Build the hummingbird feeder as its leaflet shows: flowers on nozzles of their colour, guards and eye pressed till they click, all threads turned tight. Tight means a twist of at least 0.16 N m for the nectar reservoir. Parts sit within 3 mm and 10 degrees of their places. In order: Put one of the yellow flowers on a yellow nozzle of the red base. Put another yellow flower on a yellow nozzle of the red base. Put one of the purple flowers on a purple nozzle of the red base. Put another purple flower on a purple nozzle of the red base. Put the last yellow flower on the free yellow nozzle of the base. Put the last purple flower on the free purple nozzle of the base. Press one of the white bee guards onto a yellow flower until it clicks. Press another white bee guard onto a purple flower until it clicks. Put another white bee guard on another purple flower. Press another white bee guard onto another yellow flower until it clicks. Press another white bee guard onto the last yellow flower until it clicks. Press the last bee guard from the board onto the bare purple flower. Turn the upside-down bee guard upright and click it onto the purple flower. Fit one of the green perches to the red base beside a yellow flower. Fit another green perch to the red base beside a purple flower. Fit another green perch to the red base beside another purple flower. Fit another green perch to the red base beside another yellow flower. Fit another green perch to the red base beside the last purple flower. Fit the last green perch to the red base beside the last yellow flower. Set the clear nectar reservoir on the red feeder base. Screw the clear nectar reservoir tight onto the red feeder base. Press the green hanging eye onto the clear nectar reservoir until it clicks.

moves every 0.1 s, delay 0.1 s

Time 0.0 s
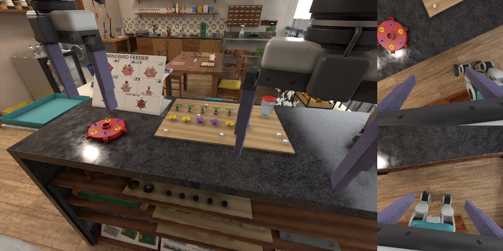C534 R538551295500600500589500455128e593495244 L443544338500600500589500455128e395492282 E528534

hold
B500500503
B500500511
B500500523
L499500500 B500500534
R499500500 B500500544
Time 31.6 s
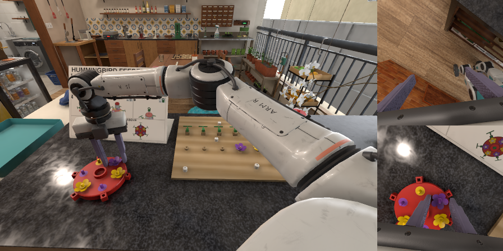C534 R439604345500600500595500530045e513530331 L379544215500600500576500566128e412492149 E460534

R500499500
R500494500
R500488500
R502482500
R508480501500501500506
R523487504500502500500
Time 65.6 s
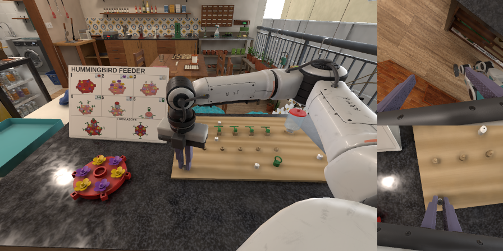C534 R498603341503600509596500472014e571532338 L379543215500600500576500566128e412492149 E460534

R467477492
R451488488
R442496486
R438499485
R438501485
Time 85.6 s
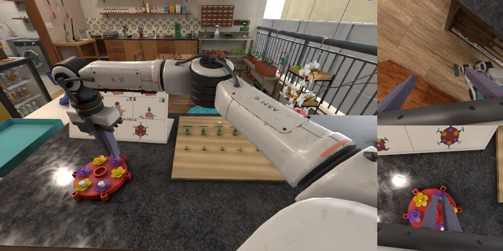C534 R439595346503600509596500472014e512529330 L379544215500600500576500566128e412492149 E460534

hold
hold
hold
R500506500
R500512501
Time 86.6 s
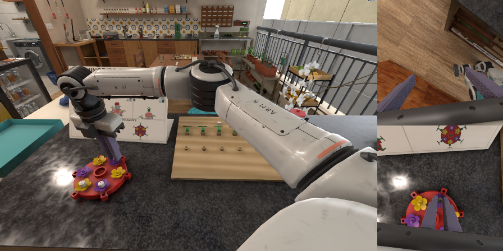C534 R439600347502599510596501472014e512531331 L379544215500600500576500566128e411492149 E460534

R500515499
R500515499
R500517499
hold
R500517499
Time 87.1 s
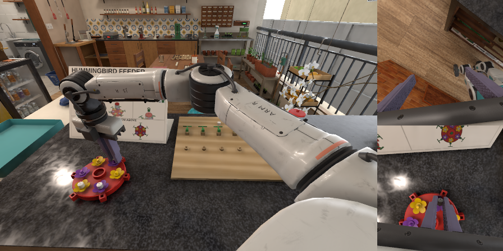C534 R439602347502599510596501472014e512533331 L379544215500600500576500566128e411492150 E460534

hold
hold
R500513499
R500509499
R500502498
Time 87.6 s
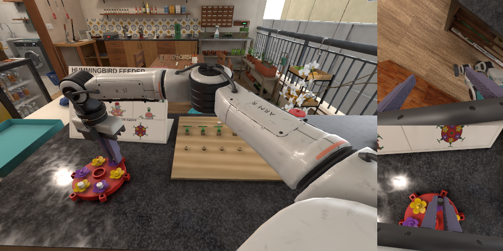C534 R439602347502599510596501472014e512532331 L379544215500600500576500566128e411492150 E460534

R500496498
R500491499
R500490500
R500494500
hold
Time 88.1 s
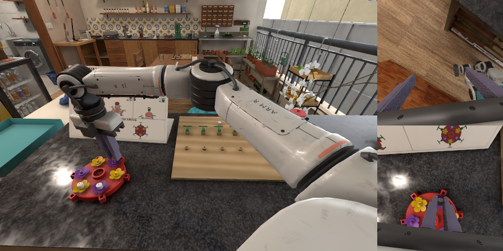C534 R439599346502600509596500472014e512531331 L379543215500600500576500566128e412492149 E460534

hold
hold
R499500498
R498499497
R498498496
R499499496
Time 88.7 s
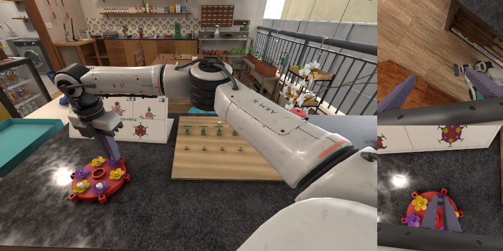C534 R439598345503600509596500472014e512531330 L379543215500600500576500566128e412492149 E460534

hold
R500502500
R500504500
R500505500
R500506500
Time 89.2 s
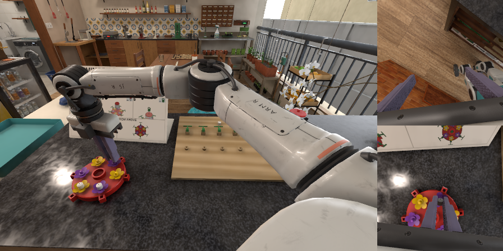C534 R439599345503600509596500472014e512531330 L379544215500600500576500566128e412492149 E460534

R500507500
R500510500
R500514501
R500516501
R500516499
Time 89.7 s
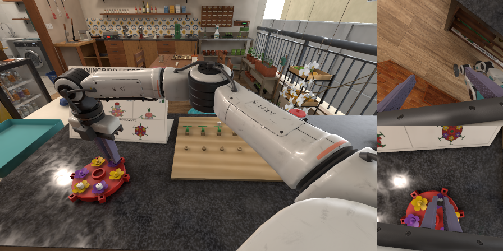C534 R439601345502599510596501472014e512532330 L379544215500600500576500566128e411492150 E460534

hold
R500510498
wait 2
R500504498
R500500497499500499510
R500499498500500499506
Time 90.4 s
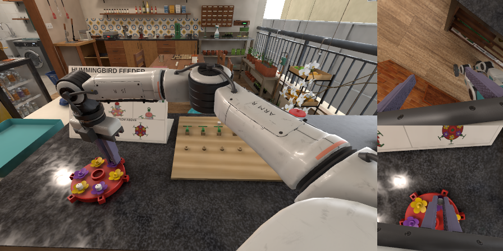C534 R439602345502599510596501472014e512532331 L379544215500600500576500566128e412492149 E460534

R500499499
hold
R500499500
R499494500
R500488500
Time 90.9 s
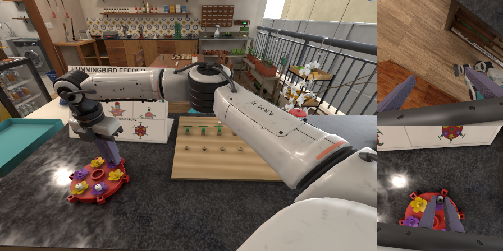C534 R439601345503599510596500472020e512532330 L379543215500600500576500566128e412492149 E460534

R505485501
R512485502499500500512
R527491503499501500500
R543497505500502500500
R555500507500503500500
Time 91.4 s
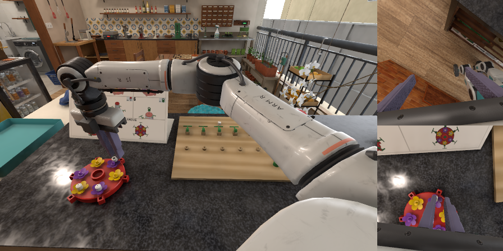C534 R445595345503600510596500471020e518528333 L379544215500600500576500566128e412492149 E460534

R561500507
R563500507499503499500e560497510
R563500507499503499500
R563501507499503499500
R563501507500503499500
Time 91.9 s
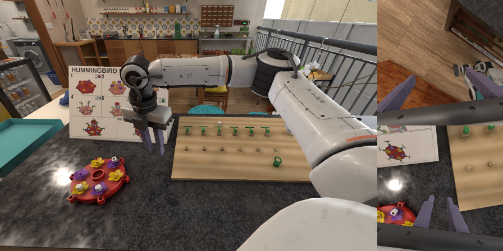C534 R477595350503599510594501467032e550528340 L379544215500600500576500566128e412492149 E460534

R563500506500503499500
R563500505499503499500
R563500505499503499500
R564501505
R564501505500502499500
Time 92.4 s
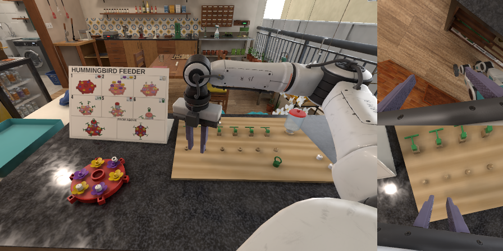C534 R511595353503600509592501462032e583533334 L379544215500600500576500566128e412493149 E460534

R563500504500503499500
R563500503500503499500
R563500503499503499500
R563500503499503499500e532519461
R563500503500503499500e527521462
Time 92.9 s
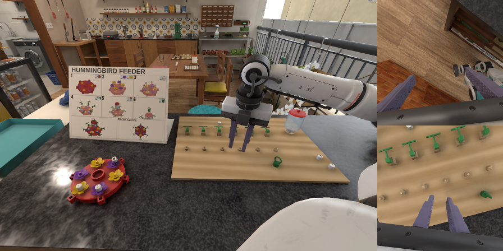C534 R546595355503600509591501458032e609542315 L379544215500600500576500566128e412493149 E460534

R562501501500503499500
R563501501500503499500e520509462
R563501500500503499500e518496462
R563500500500503498500e515489465
R563499501500503498500e512486468
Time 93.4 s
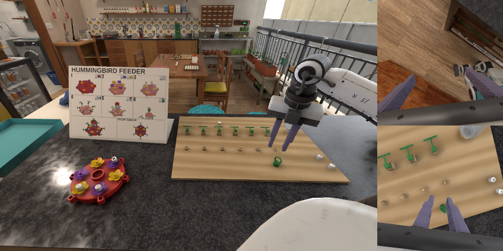C534 R580595356503600509588501453032e622549294 L379544215500600500576500566128e412492149 E460534

R562499501500503499500e509489472
R558500500e506496477
R552500500501502499500e503501486
R536501501501502499500
R519502500
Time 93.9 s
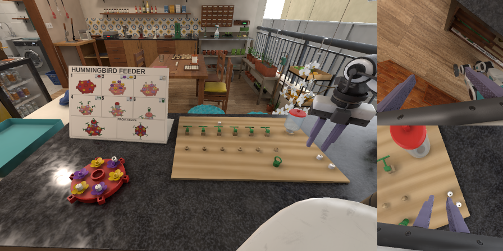C534 R613595357505600508586500449032e627545280 L379544215500600500576500566128e412492149 E460534

R508504500
R502506500
hold
hold
hold
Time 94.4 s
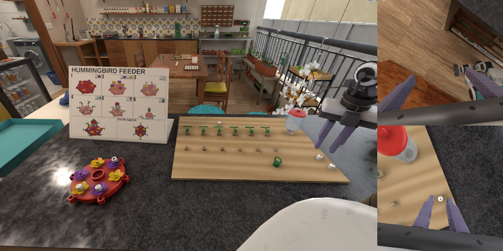C534 R618597357505599509585500448032e627545278 L379544215500600500576500566128e412492149 E460534

R500508499
R501516498
R501518499
R501518499
R500514500
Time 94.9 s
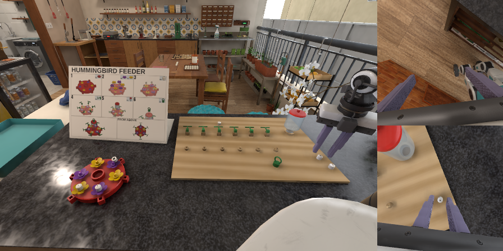C534 R618602356505599509585500448032e627545277 L379544215500600500576500566128e412492149 E460534

R500508500
R500503500
R500501500
hold
R500500500500500500468
hold
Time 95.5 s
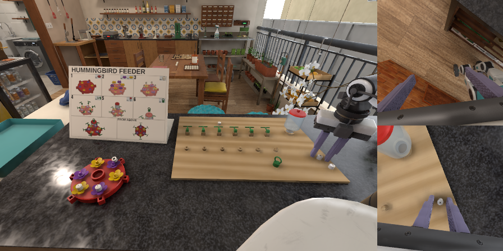C534 R618607356505599509585500448032e628545276 L379544215500600500576500566128e412492149 E460534

hold
hold
hold
hold
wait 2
R500494500e500502501
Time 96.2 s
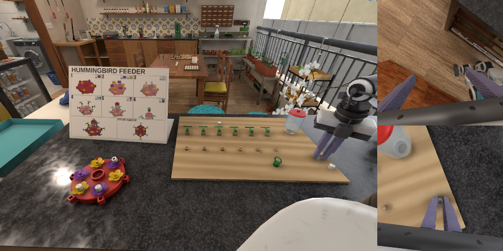C534 R618607356505599509585500448014e628545276 L379544215500600500576500566128e412492149 E460534

R498486500e499502504
R491475501e499497507
R481470502e498495512
R463478502
R447488504
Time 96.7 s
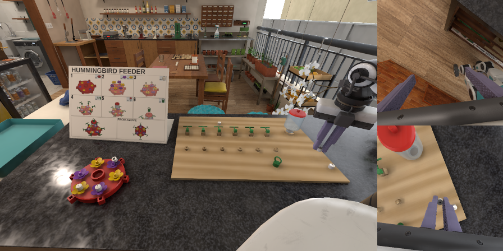C534 R612596357506599509585500448014e627545279 L379544215500600500576500566128e412493149 E460534

R439497504
R436500504e491498531
R436500503e488500534
R436500501e485497537
R436500500e481496539
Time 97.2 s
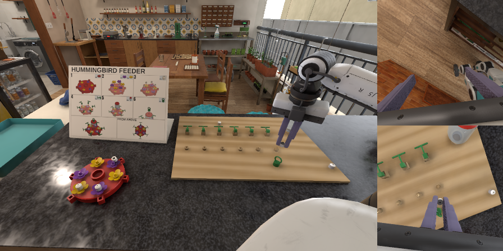C534 R578594358506599509585499448014e623543294 L379544215500600500576500566128e412492149 E460534

R436500500
R436500499
R436501497
R437500495
R437500494
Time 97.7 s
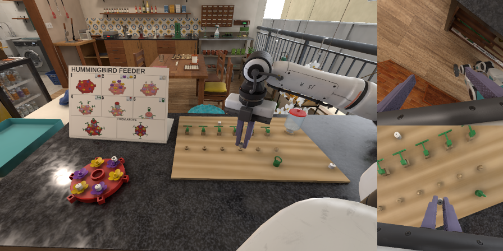C534 R543594357506599509585499448014e608541317 L379543215500600500576500566128e412492149 E460534

R437500493e455495534
R438500491e453493530
R438500489500500501500
R438500488
R438500486
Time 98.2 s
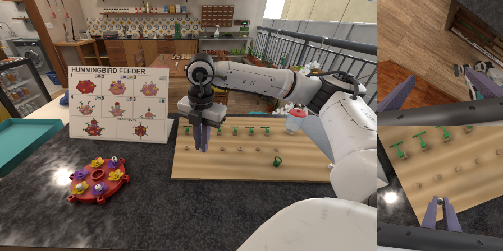C534 R508594351506599508585499448014e581539336 L379544215500600500576500566128e412492149 E460534

R438500485
R438500484
R438500483
R439500482e443496498
R439500481e441493492
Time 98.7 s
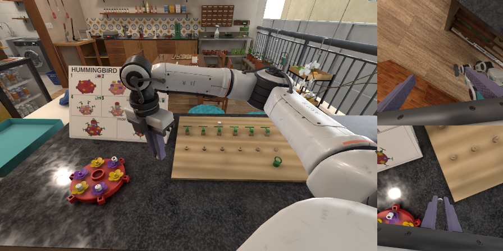C534 R474594342506599508585499448014e548538341 L379544215500600500576500566128e412492149 E460534

R441500481
R446500483
R460500488
R476503493
R489507498
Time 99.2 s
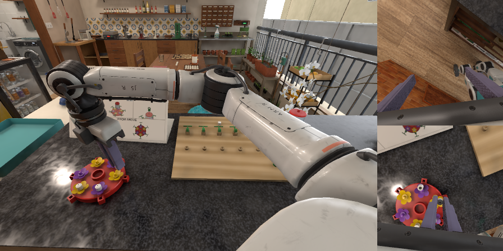C534 R447594333506599508585499448014e519535334 L379544215500600500576500566128e412492149 E460534

R497509500
R500506500
hold
hold
R500502499
R499504497
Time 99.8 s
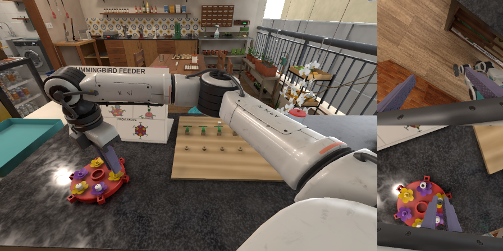C534 R446597332505599509585500448014e517537333 L379544215500600500576500566128e412492149 E460534

R499504497
R500504499
R500505500
R500505500
R500506500
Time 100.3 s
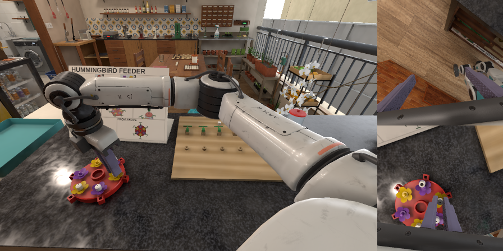C534 R445599331505599509585500448014e516538333 L379544215500600500576500566128e412492149 E460534

R500506500
R500507500
R500508500
R500511501
R501513501
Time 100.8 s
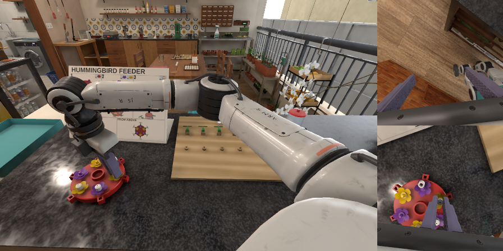C534 R445601332505599509585500448014e516539334 L379544215500600500576500566128e411492150 E460534

R501513501
hold
hold
hold
hold
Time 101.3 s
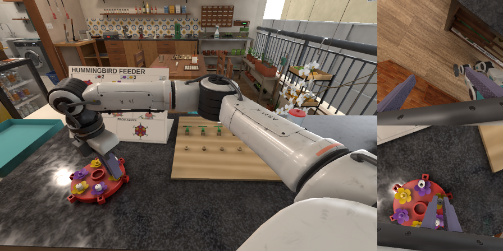C534 R445602332505599509585501448014e516539334 L379544215500600500576500566128e411492150 E460534

hold
hold
hold
hold
hold
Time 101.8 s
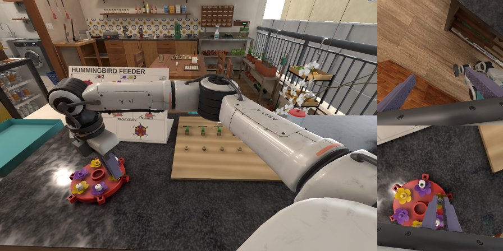C534 R445602332505599509585501448014e516539334 L379544215500600500576500566128e411492150 E460534

hold
hold
hold
hold
hold
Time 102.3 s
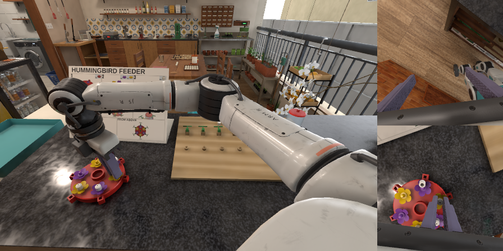C534 R445602332505599509585501448014e516539334 L379544215500600500576500566128e411492150 E460534

hold
hold
hold
hold
R501506501
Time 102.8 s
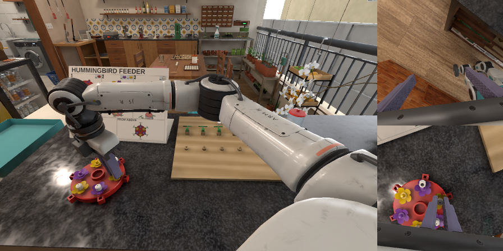C534 R445602332505599509585501448014e516539334 L379544215500600500576500566128e411492150 E460534

R501501500499500499510
R501500500499500499506
R500500500500500500500
R500500500
hold
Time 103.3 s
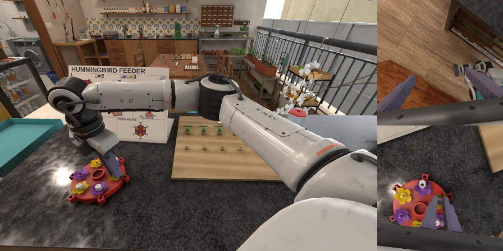C534 R445602331505600508585500448018e517539334 L379543215500600500576500566128e412492149 E460534

hold
R500500500
R500494500
R501488500
R505485502
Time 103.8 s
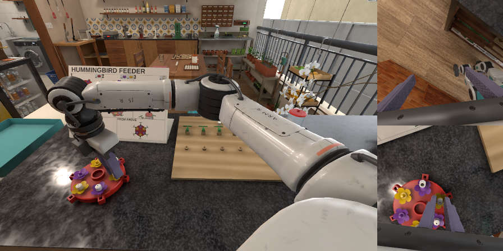C534 R446601331505599509585500448020e517539333 L379543215500600500576500566128e412492149 E460534

R512486505500500500512
R527491510
R542497514
R552500517
R557501518
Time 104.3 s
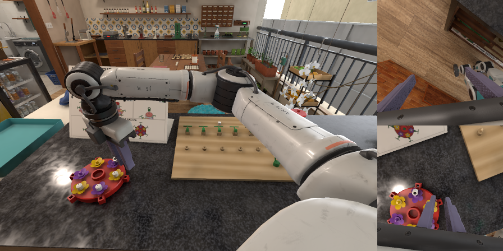C534 R457595336505599509585501448032e528536338 L379544215500600500576500566128e412492149 E460534

R560500518
R560500518
R560501517
R560501515
R560500514
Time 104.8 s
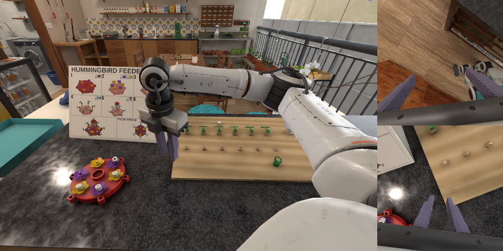C534 R489595346504600509585501448032e561538341 L379544215500600500576500566128e412492149 E460534

R560500512
R560500510
R560500509
R560500507
R561500505
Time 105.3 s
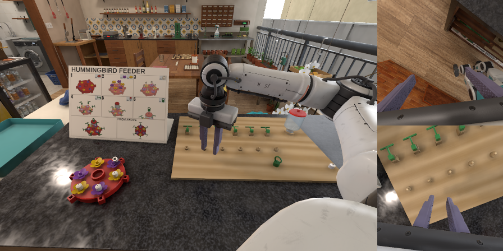C534 R522595352504600509585501448032e591540330 L379544215500600500576500566128e412492149 E460534

R561500503
R560500501
R560500499
R560500498e529505457 Le500500499
R561500496e525507456
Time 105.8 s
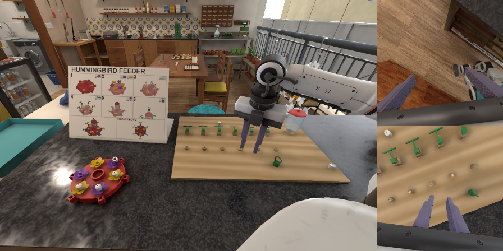C534 R555595354504600509586501448032e615541308 L379544215500600500576500566128e412492149 E460534

R561500494e521505455
R561500493e517505456
R561500492e513505458
R561501491e510499460
R561500490e508490462
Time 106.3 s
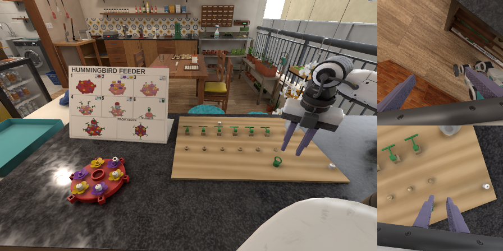C534 R589595351504600509585501448032e626544284 L379544215500600500576500566128e412492149 E460534

R559499490e505492467
R554500490e502498475
R540502492e501501483
R524505495
R511507499
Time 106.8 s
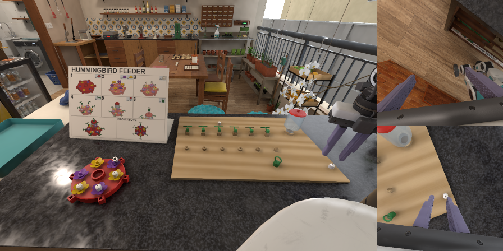C534 R619595346504600508585501448032e629542268 L379544215500600500576500566128e412492149 E460534

R503509500
R500506500
R500502500
hold
hold
R500506500
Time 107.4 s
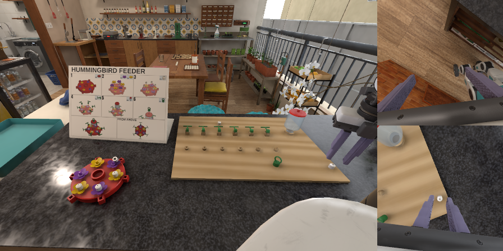C534 R622598345505600508585500448032e629542266 L379544215500600500576500566128e412492149 E460534

R500512501
R500515501
R500515500
R500511499
R500507500
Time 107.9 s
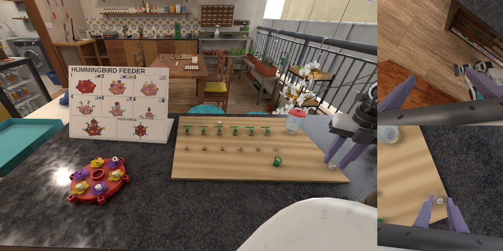C534 R622604346505600508585500448032e629543266 L379544215500600500576500566128e412492149 E460534

Re500503499
hold
hold
R500500500500500500468
hold
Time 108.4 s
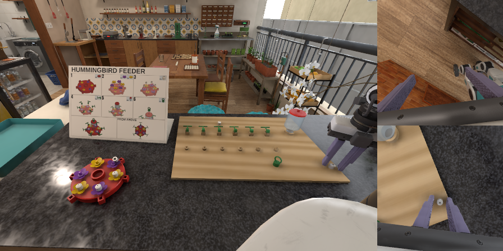C534 R622606346505600509585500448032e629544266 L379544215500600500576500566128e412492149 E460534

hold
hold
hold
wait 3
R500494500
R498487500
